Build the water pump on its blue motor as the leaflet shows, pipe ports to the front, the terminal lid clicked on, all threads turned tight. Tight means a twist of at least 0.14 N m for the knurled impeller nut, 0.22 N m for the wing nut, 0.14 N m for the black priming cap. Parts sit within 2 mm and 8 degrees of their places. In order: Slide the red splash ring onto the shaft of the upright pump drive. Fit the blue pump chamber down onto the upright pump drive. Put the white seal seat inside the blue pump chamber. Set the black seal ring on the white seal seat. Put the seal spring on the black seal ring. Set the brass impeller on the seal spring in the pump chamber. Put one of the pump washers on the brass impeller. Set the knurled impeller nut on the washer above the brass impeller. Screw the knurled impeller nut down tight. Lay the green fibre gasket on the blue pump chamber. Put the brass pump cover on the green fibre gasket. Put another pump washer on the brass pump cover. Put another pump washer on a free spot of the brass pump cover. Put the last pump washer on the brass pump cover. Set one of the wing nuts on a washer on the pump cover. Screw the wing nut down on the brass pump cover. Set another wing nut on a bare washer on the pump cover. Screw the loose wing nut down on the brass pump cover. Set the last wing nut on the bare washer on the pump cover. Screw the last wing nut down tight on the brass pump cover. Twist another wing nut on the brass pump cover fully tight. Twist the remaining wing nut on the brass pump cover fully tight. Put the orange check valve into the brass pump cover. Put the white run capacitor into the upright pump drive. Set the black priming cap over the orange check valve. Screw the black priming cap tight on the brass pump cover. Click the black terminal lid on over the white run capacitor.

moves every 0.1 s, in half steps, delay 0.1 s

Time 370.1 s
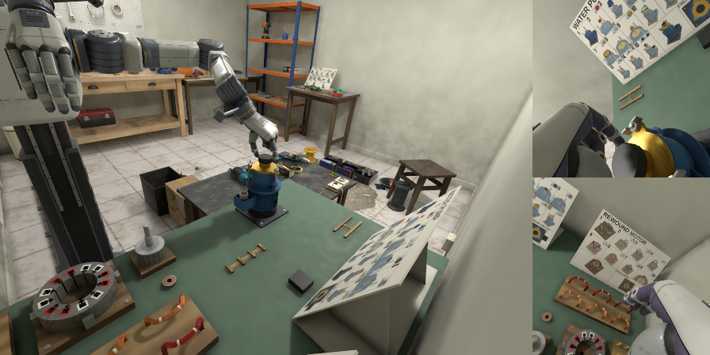C528 R411524369501600500559500419096t515488623i521606624m504606625r487607622l472604602e326445355 L504576435512597523410500543028t514483624i515424626m506455563r490457556l478459551e448509511

Lt500506500i500493499m500500506r500503504l500501504
Li500496500m500500506r500503504l500501503
Lt501501500m500500506r500501505l501502503
Lm500500505r500500504l501501504
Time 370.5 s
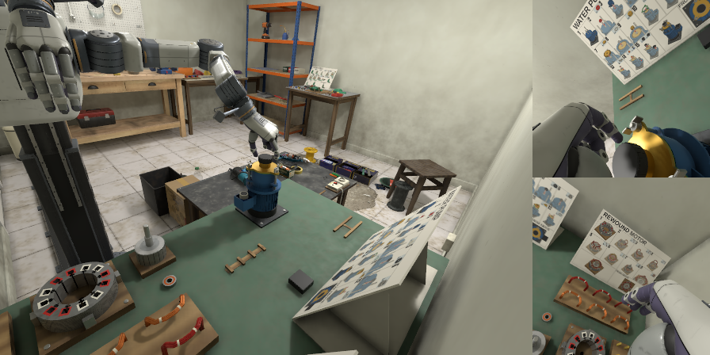C528 R411524369501600500559500419096t515488623i521606624m504606625r487607622l472604602e326445355 L504576435512597523410501543036t514488624i515418625m506456570r490460561l478460555e448509511

Li500501500m500501504r500500504l501501504
L498500502492500504500m500500503
L498500508480500509500r500500502l500500502
L496500512469500515500e472492537
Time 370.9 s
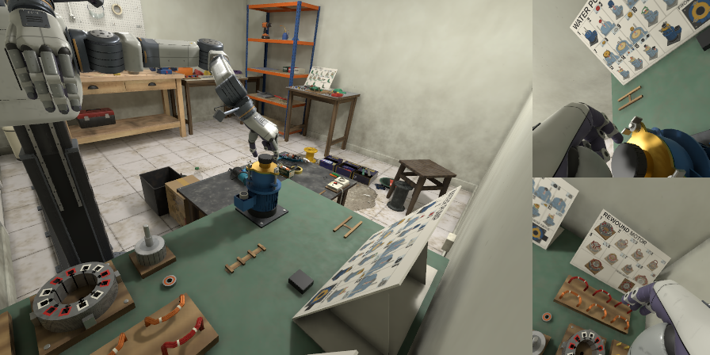C528 R411524369501600500559500419096t515488623i521606624m504606625r487607622l472604602e326445355 L504576435509598518410501543035t515488624i515419625m506456574r490460565l479461559e446508513

L495500514465500519500e468494539
L488498503471500515500
L475500487
L461500478496500502500
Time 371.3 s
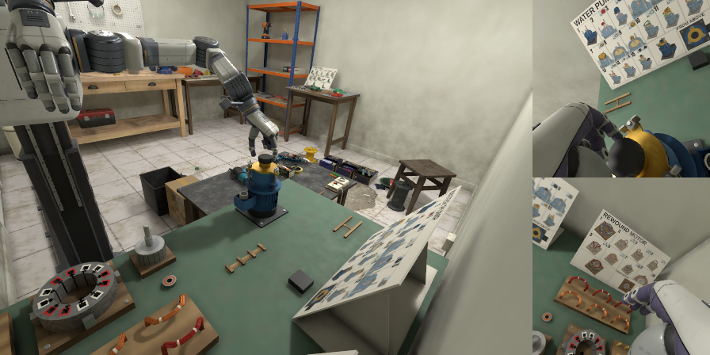C528 R411524369501600500559500419096t515488623i521606624m504606625r487607622l472604602e326445355 L501576436500600500410500543037t515488624i514415625m506456574r490460566l479461560e442507518

L451500484i501505500
L452500504i501506500
L457500524i501507500
L472502541i500507500
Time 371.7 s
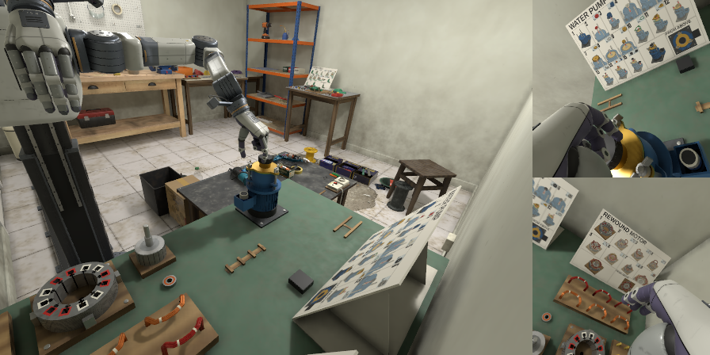C528 R411524369501600500559500419096t515488623i521606624m504606625r487607622l472604602e326445355 L492576434500600500410500543036t515488624i516417625m506456574r490460566l479461560e439506520

L488502552i499505500
L510502552
L528502547i497498500
L541502534i498495500
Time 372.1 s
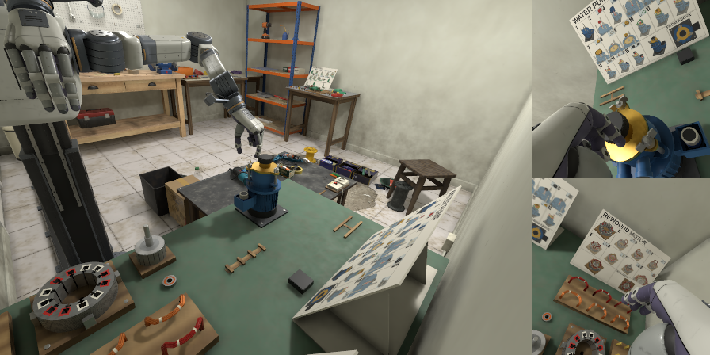C528 R411524369501600500559500419096t515488623i521606624m504606625r487607622l472604602e326445355 L492576443500600500410500543031t515488624i516427625m506456574r490460566l479461560e434504525

L549502516i498493500
L548502494i498491500
L543502476i499490500
L530502459i500491500
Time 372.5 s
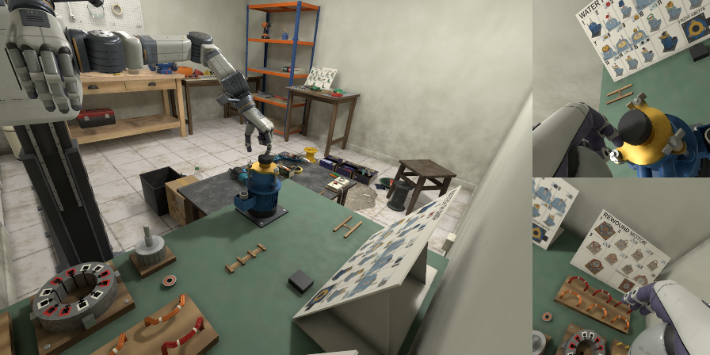C528 R411524369501600500559499419096t515488623i521606624m504606625r487607622l472604602e326445355 L500576445500600500409500542034t515488624i513421625m506456574r490460566l479461560e436505523

L512502448i501494500
L492500448
L476500453
L463500468i502503500
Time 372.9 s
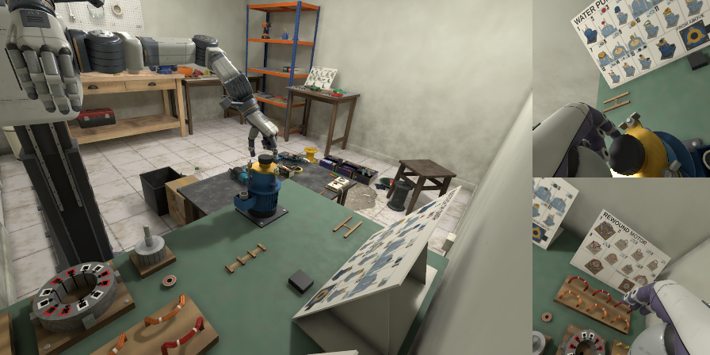C528 R411524369500600500559500419096t515488623i521606624m504606625r487607622l472604602e326445355 L501577435500600500410500543038t515488624i514413625m506456574r490460566l479461560e442507518

L455500486
L456500506i501505500e485500515
L461500522i500506500e475498525
L472500537i499507500
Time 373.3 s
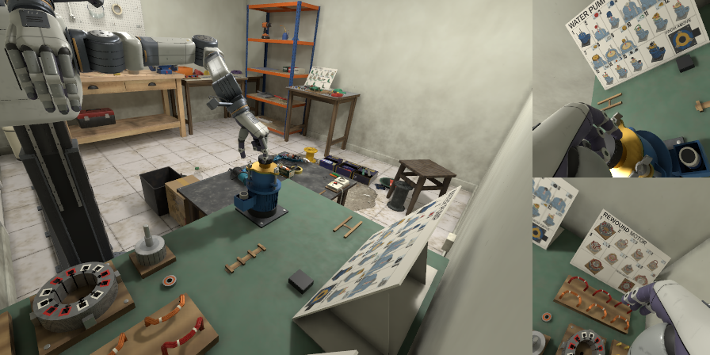C528 R411524369501600500559500419096t515488623i521606624m504606625r487607622l472604602e326445355 L492577434500600500410500543037t515488624i516415625m506456574r490460566l479461560e440507520

L488500552i499507500
L510502556
L530502551i497499501
L543502534
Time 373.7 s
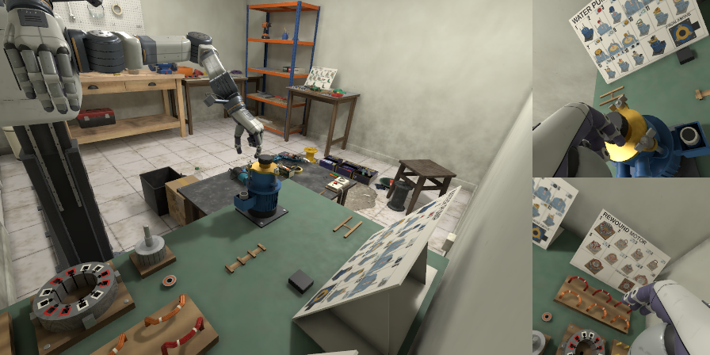C528 R411524369501600500559500419096t515488623i521606624m504606625r487607622l472604602e326445355 L492577444500600500410500543032t515488624i516426625m506456574r490460566l479461560e434504525

L549502516i498493501
L548502494i499492500
L543502474i499491500
L530502459i500492500
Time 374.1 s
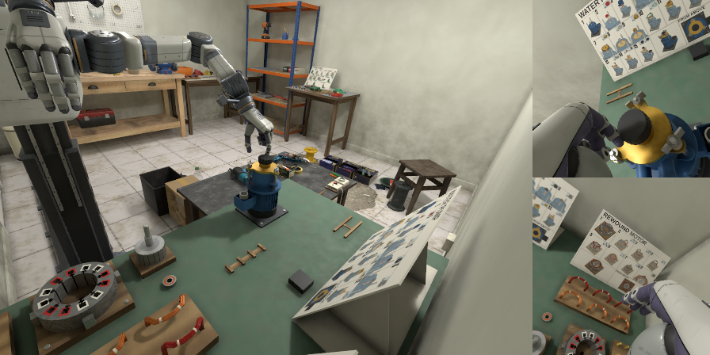C528 R411524369501600500559499419096t515488623i521606624m504606625r487607622l472604602e326445355 L500577445500600500409500542034t515488624i513420626m506456574r490460566l479461560e436505523

L514500449i501494500
L494500448i502498500
L476498453i502501500
L463500468i502503500
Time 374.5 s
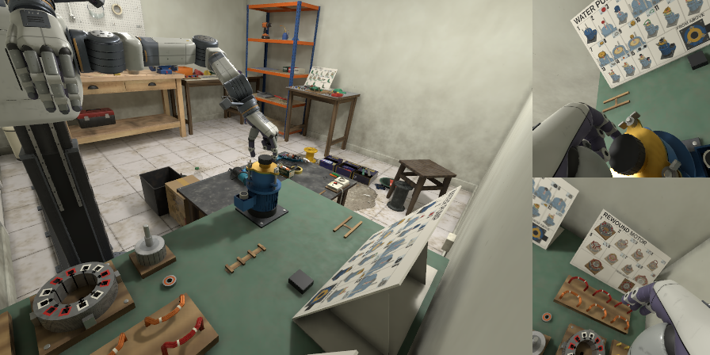C528 R411524369500600500559500419096t515488623i521606624m504606625r487607622l472604602e326445355 L500577435500600500410500543038t515488624i514413625m506456574r490460566l479461560e442507518

L457500486i501505500
L458500506i501505500
L461500522i500506500
L472502539i499507499e469492531
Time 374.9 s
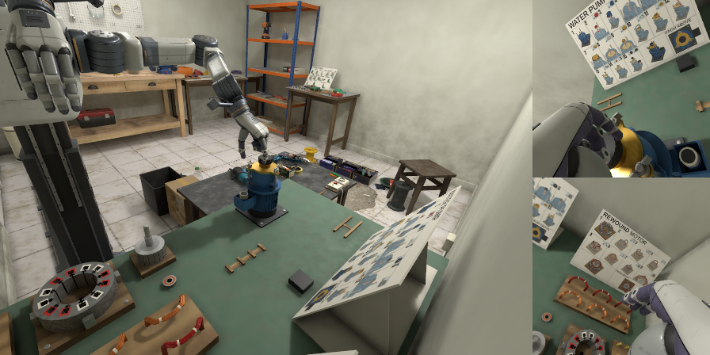C528 R411524369501600500559500419096t515488623i521606624m504606625r487607622l472604602e326445355 L492577434500600500410500543037t515488624i517415626m506456574r490460566l479461560e440506520

L488502550i498506499
L510500554
L528502549
L543502536i498496501
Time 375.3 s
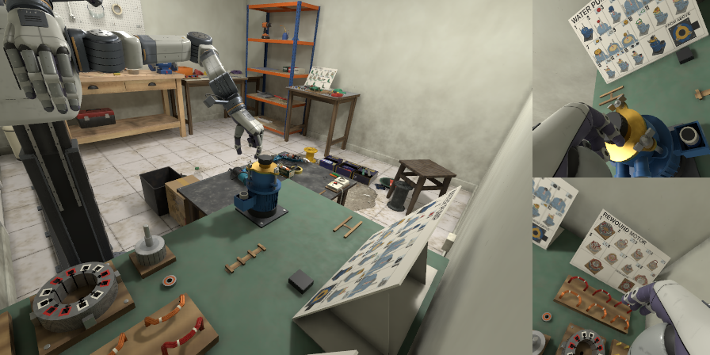C528 R411524369501600500559499419096t515488623i521606624m504606625r487607622l472604602e326445355 L492577443500600500410500543032t515488624i516426624m506456574r490460566l479461560e434504525

L551504516i498493501
L550502494i499492501
L543502474i499491501
L530500459i500492500
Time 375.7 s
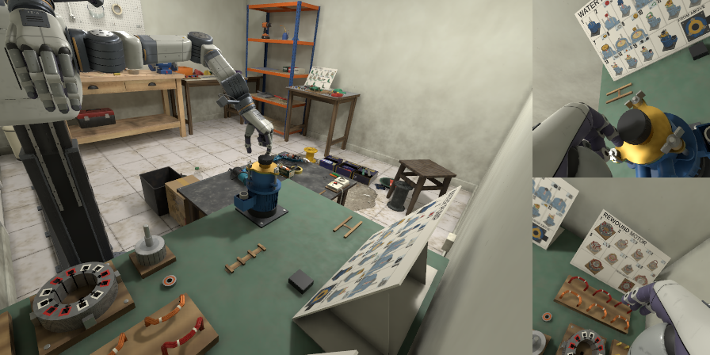C528 R411524369501600500559499419096t515488623i521606624m504606625r487607622l472604602e326445355 L500577445500600500409500542034t515488624i513420625m506456574r490460566l479461560e437505523

L514500449i501494500
L494500448i502498500
L476498453i502501500
L463498468i502503500
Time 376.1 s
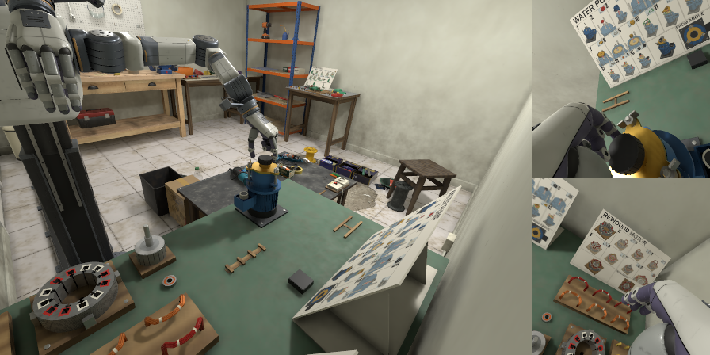C528 R411524369500600500559500419096t515488623i521606624m504606625r487607622l472604602e326445355 L500578435500600500410500543038t515488624i514413625m506456574r490460566l479461560e442507518

L457500486i501505500
L456500506i501505500
L461500522i500506500
L472500537i499507500e469492531
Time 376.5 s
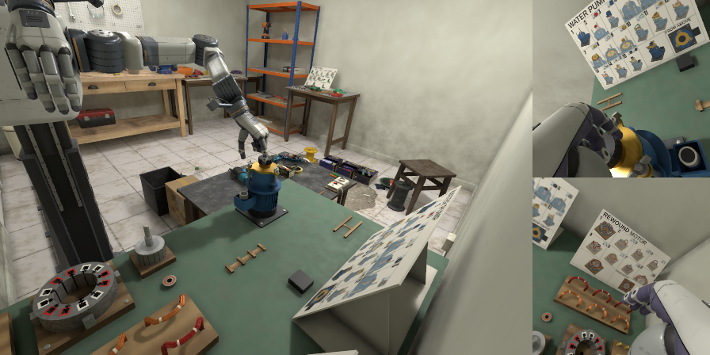C528 R411524369501600500559500419096t515488623i521606624m504606625r487607622l472604602e326445355 L492577434500600500410500543037t515488624i517415625m506456574r490460566l479461560e440506520

L490500550i498507500e465492533
L510502554i498504500
L530502551i498499500
L543502536i498496500
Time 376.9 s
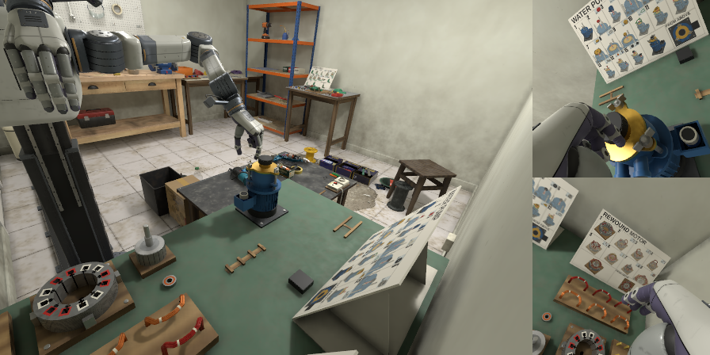C528 R411524369501600500559500419096t515488623i521606624m504606625r487607622l472604602e326445355 L492577443500600500410500543031t515488624i516426625m506456574r490460566l479461560e434504525

L551502516i498493500
L550502494i498491500
L543502474i499490501
L530500459i500491500
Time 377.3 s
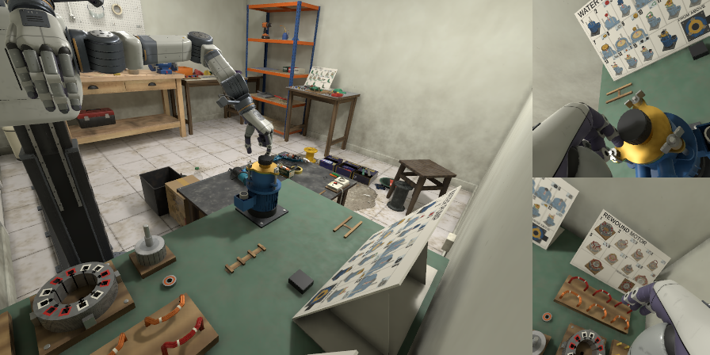C528 R411524369501600500559499419096t515488623i521606624m504606625r487607622l472604602e326445355 L500578445500600500409500542034t515488624i513420625m506456574r490460566l479461560e437505523

L514498449i501494500
L502498454
L497498474
Li502502500
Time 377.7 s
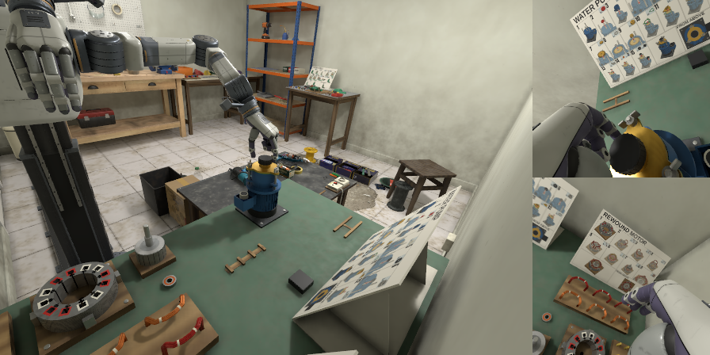C528 R411524369501600500559500419096t515488623i521606624m504606625r487607622l472604602e326445355 L502578437500600500410500543038t515488624i514414625m506456574r490460566l479461560e442507518

Li501504500
Li501505500
L502500500i500505500
L508500496i500505500
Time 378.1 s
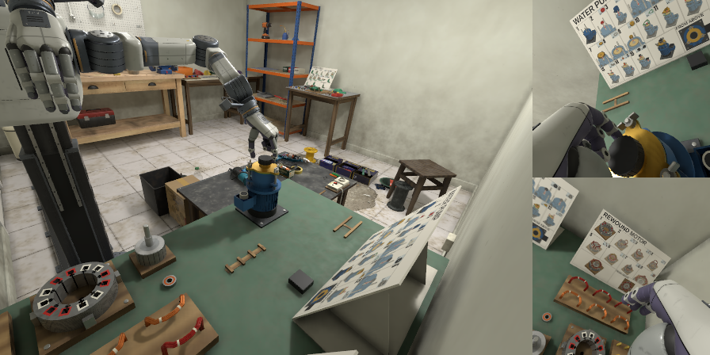C528 R411524369501600500559500419096t515488623i521606624m504606625r487607622l472604602e326445355 L502578437500600500410500543037t515488624i515416625m506456574r490460566l479461560e442507518

L514500493i500505500
L512500495i500505500
Li500501500
Li500499500
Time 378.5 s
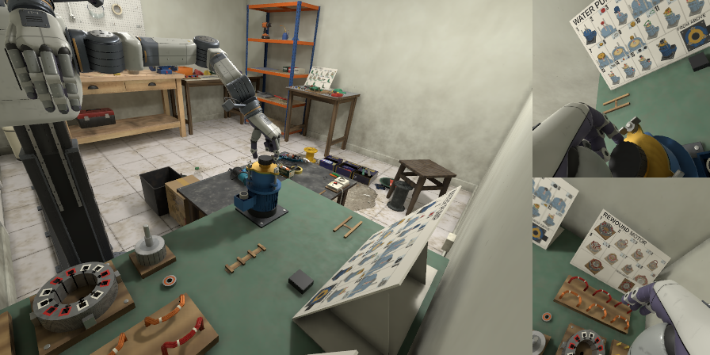C528 R411524369501600500559500419096t515488623i521606624m504606625r487607622l472604602e326445355 L504578436500600500410500543034t515488624i515421625m506456574r490460566l479461560e443507517

Li500498500
hold
Lt500495500i500505500
hold
Lt500495500
Lt500496500i500504500
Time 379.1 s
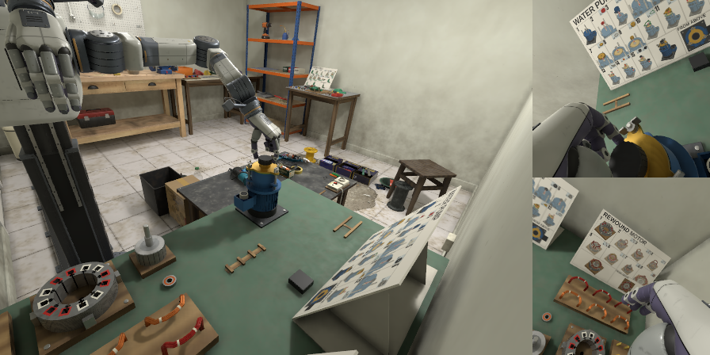C528 R411524369501600500559500419096t515488623i521606624m504606625r487607622l472604602e326445355 L504578436500600500410500543029t515484624i515423625m506456574r490460566l479461560e443507517

Lt500496500i500499500
Lt500501500i500499500
Lt500493499i501508499m500500499l500500499
Lt501484497i502518497m500500497r500500497l500500497
Lt501477495i502524495l501500497
Lm500500497
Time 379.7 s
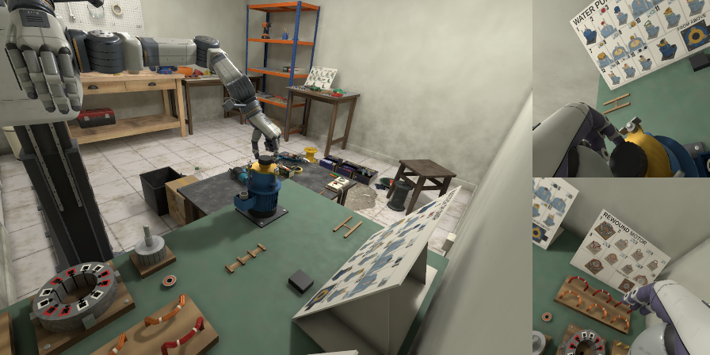C528 R411524369501600500559500419096t515488623i521606624m504606625r487607622l472604602e326445355 L504578436500600500410500543024t515481624i516426625m506456572r491460563l479461557e443507517

Lt501477494i502523494m500500497r500500497l501499497
Lt502477494m500500497
L500500500500504500500m500500497r500500497
L500498500500514500500m500500497r499500497l500500498
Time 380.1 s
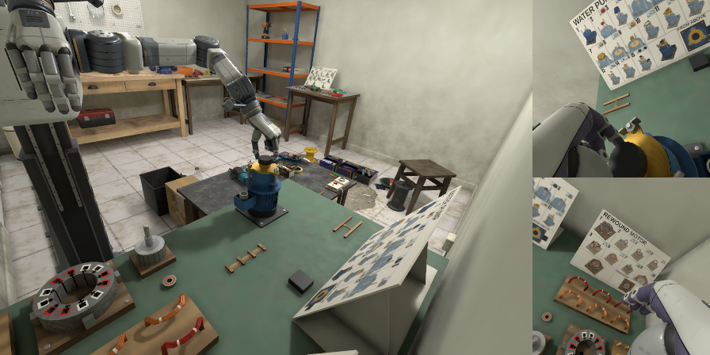C528 R411524369501600500559500419096t515488623i521606624m504606625r487607622l472604602e326445355 L504578436500600500410500544024t515480624i514426625m506456568r491460560l479460554e443507517

L502498500500522500500
L502498500500526500500m500500497r500499497l500500498
L500498500500526500500
L500500498498526500500t499477494m500500497l500499499
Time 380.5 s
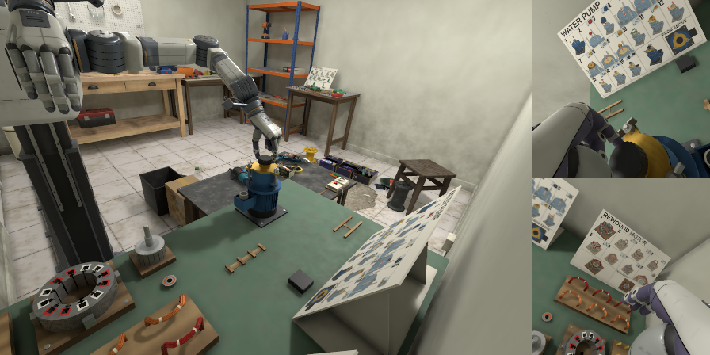C528 R411524369501600500559500419096t515488623i521606624m504606625r487607622l472604602e326445355 L504578436500600500418500557024t518480624i514426625m506456565r490459557l479460552e442507518

L500500498500526500500
L500498498500526500500t497477494m500499498r499499499l500499499
L500500498500526500500
L500500498500526502500
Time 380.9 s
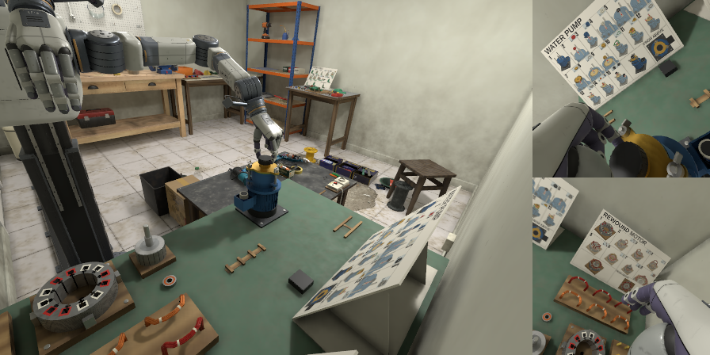C528 R411524369501600500559500419096t515488623i521606624m504606625r487607622l472604602e326445355 L504578436500600500429500570024t518480624i514426625m506455562r490458556l478459551e442506518

L500498498500524502500i504523494r500498499l500499500
L500498498500518500500
L500498498500512500500
L500498498500510500500t495477494
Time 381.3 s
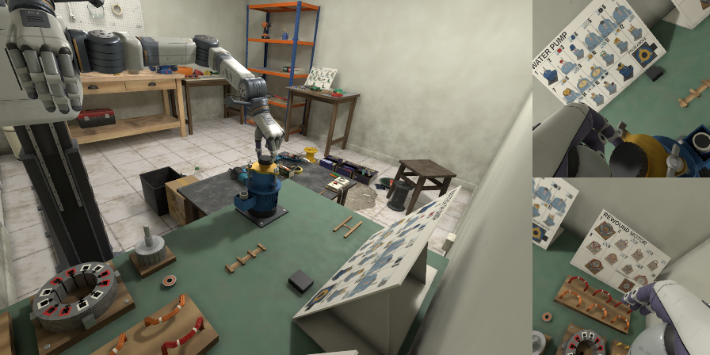C528 R411524369501600500559500419096t515488623i521606624m504606625r487607622l472604602e326445355 L504578436500600500438500578025t518480624i514426625m506455562r490457555l478458551e442506518

L500500498500510500500
L500500498500510500500
L500498498500510500500
L500498498500510500500
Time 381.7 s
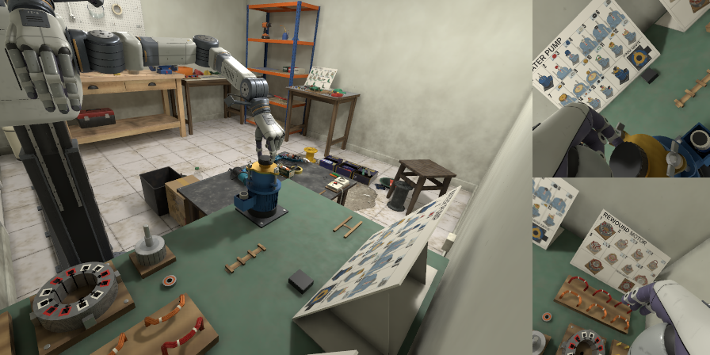C528 R411524369501600500559500419096t515488623i521606624m504606625r487607622l472604602e326445355 L504578436500600500442500582025t518480624i514427625m506455562r490457555l478458551e442507517

L500500498500510500500
L500500498500510500500
L500498498500510500500t494477494
L500498498500510500500
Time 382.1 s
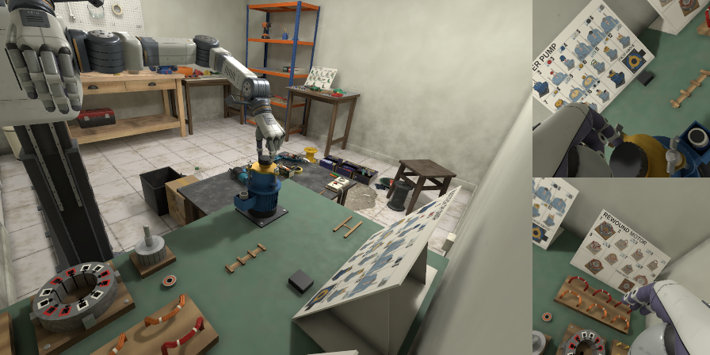C528 R411524369501600500559500419096t515488623i521606624m504606625r487607622l472604602e326445355 L504578436500600500447500585025t518480624i514427625m506455562r490457555l478458551e442507517

L500500498500514500500
L500500500500500500500
Lt492477494i505523494
hold
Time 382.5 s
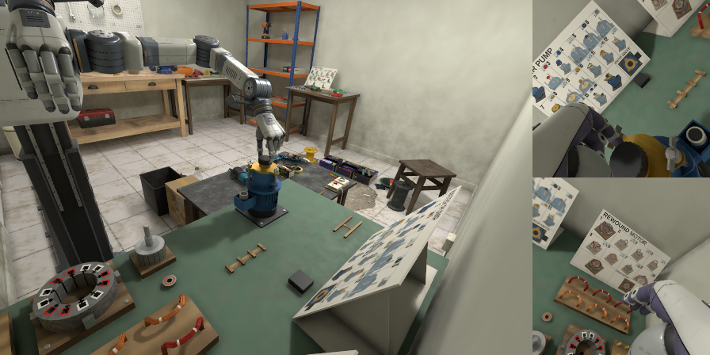C528 R411524369501600500559500419096t515488623i521606624m504606625r487607622l472604602e326445355 L504578436500600500448500585025t518480624i514426625m506455562r490457555l478458551e442507517

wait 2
Lt495480496i503521495
Lt496491498i501510498
Lt500501500i500499500
Lt499502500i500497500
Lt500504500i501496500
Lt498507500i500492500m500501504r500501502l500501501
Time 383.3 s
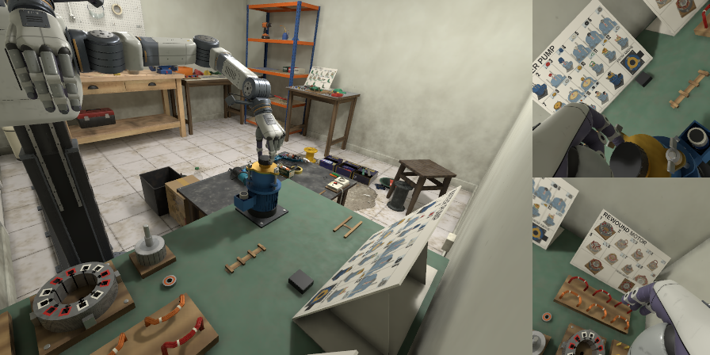C528 R411524369501600500559500419096t515488623i521606624m504606625r487607622l472604602e326445355 L504578436500600500448500585028t518483624i515424625m506455562r490457555l478458551e442507517

Lt498507500i500494500m500501506r500502506l501502505
Lt498504500r500502504l500501503
Lm500500506r500503504l501502505
Lm500500506r500502504l500501504
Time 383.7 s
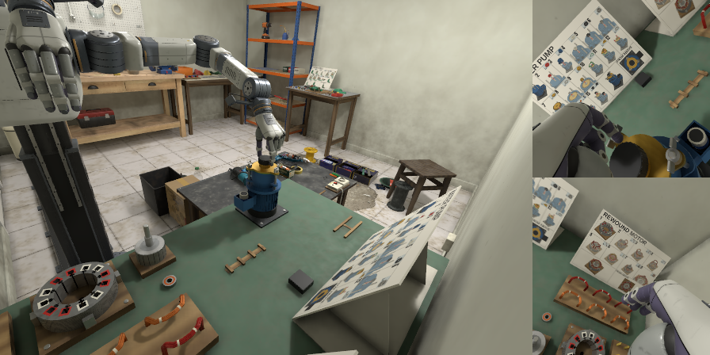C528 R411524369501600500559500419096t515488623i521606624m504606625r487607622l472604602e326445355 L504578436500600500448500586037t516489624i515418625m506456568r490459560l478460555e442507517

Lt499499500
Lm500500503
Lr500500502l501500501
Ll501500501
L500494500t500503500i500497500
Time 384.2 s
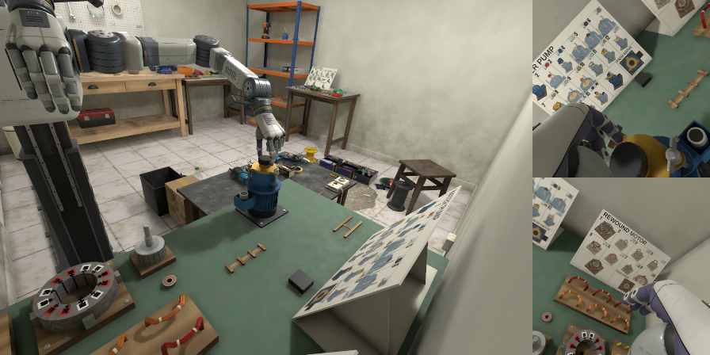C528 R411524369501600500559500419096t515488623i521606624m504606625r487607622l472604602e326445355 L504578436500600500448500586037t515489624i515418625m506456574r490461565l479461559e442507517

L500478498r500499501
L500462490500500496500
L499458466500498492500
L501468438501498488500
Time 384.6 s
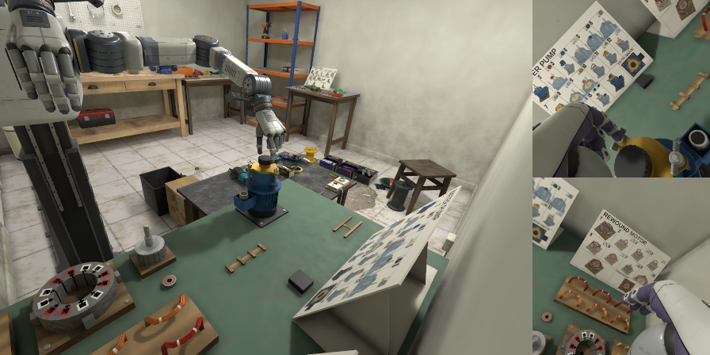C528 R411524369501600500559500419096t515488623i521606624m504606625r487607622l472604602e326445355 L505573435502600500448501586041t515491624i515415625m506456574r490460566l479461559e442506517

L502490410501496484500
L504512394501496482500
L507528390501496482500
L507534392501498482500
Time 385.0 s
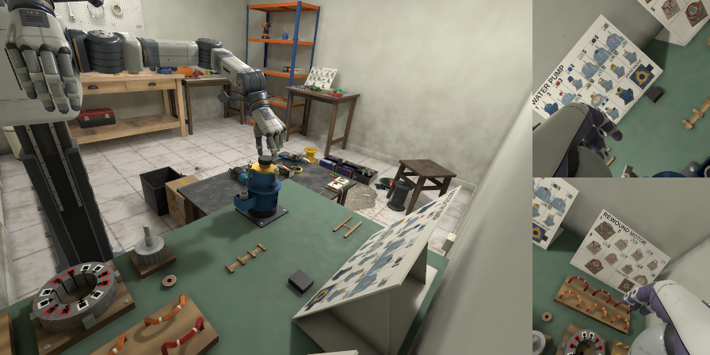C528 R411524369501600500559500419096t515488623i521606624m504606625r487607622l472604602e326445355 L505572417512599501446506584041t515491624i515415625m506456574r490460566l479461559e450511507

L508540396501498482500
L508546398499496480500
L510552402501496480500
L512556402501496480500e530540409
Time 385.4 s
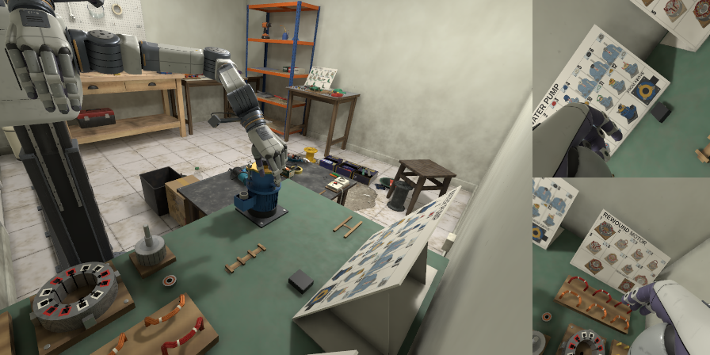C528 R411524369501600500559500419096t515488623i521606624m504606625r487607622l472604602e326445355 L508580397524597501446512583041t515491624i515415625m506456574r490460566l479461559e458518491

L516558405501496480500
L520560407501496480500
L522566411501498480500
L523572417501498480500
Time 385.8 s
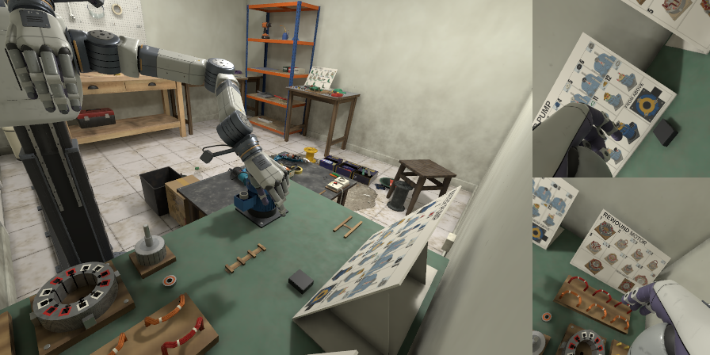C528 R411524369501600500559500419096t515488623i521606624m504606625r487607622l472604602e326445355 L511591378536593503446518582041t515491624i515415625m506456574r490460566l479461559e462528472

L527576423501496480500
L533580429503496480500
L536582441503496482500
L538582456503498482500e470554413
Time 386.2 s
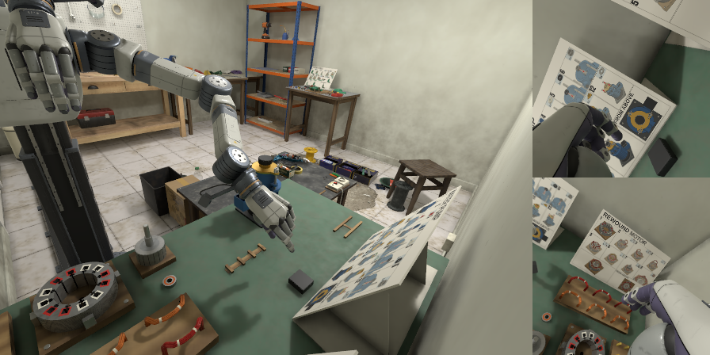C528 R411524369501600500559500419096t515488623i521606624m504606625r487607622l472604602e326445355 L517606363547588505447524581041t515491624i515415625m506456574r490460566l479461559e459540453

L539574470501498484500
L537562484501498486500
L530550497500498490500
L524536503
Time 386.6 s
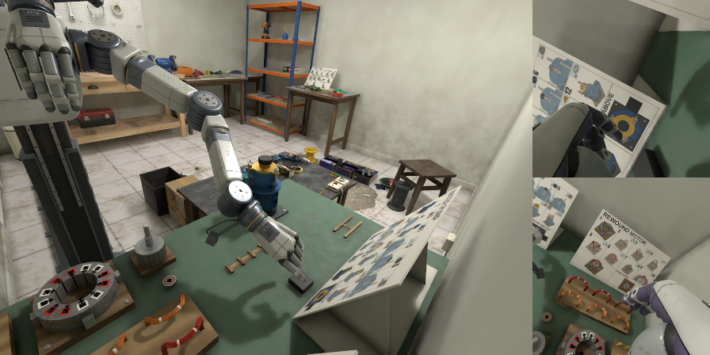C528 R411524369501600500559500419096t515488623i521606624m504606625r487607622l472604602e326445355 L524619357555583506448528580041t515491624i515415625m506456574r490460566l479461559e452549440

L516518505
hold
hold
hold
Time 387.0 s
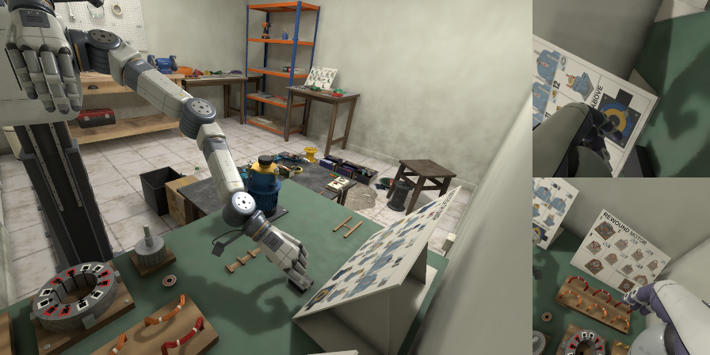C528 R411524369501600500559500419096t515488623i521606624m504606625r487607622l472604602e326445355 L527623358556582506448529580041t515491624i515415625m506456574r490460566l479461559e451550437

L500498500506494504500
L500498500514488511500
L498496496517486515500
L498496496515488515500
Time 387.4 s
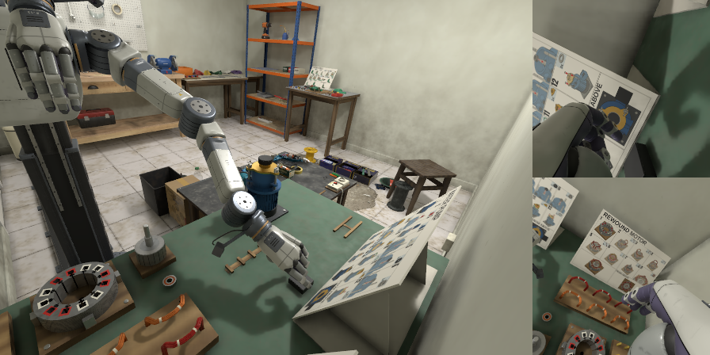C528 R411524369501600500559500419096t515488623i521606624m504606625r487607622l472604602e326445355 L527622358552584513443523579041t515491624i515415625m506456574r490460566l479461559e451548433

L498498498510492510500
hold
hold
hold
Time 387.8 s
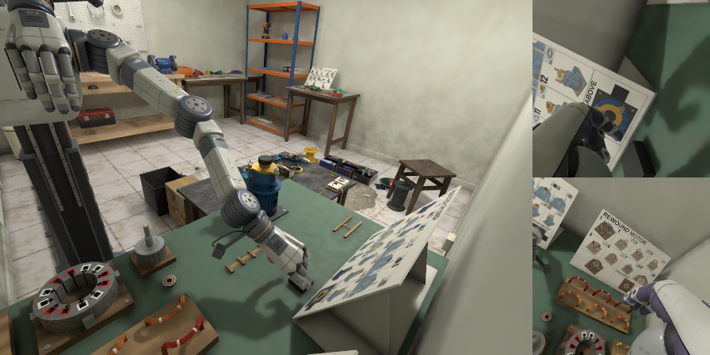C528 R411524369501600500559500419096t515488623i521606624m504606625r487607622l472604602e326445355 L526622358546586521438515577041t515491624i515415625m506456574r490460566l479461559e450547430

hold
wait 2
L498500498
hold
hold
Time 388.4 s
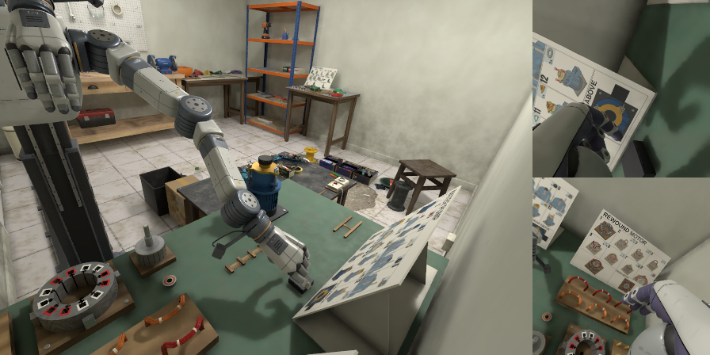C528 R411524369501600500559500419096t515488623i521606624m504606625r487607622l472604602e326445355 L526622358546586521438515577041t515491624i515415625m506456574r490460566l479461559e450547430

hold
L506508504
L514518507
L516522507
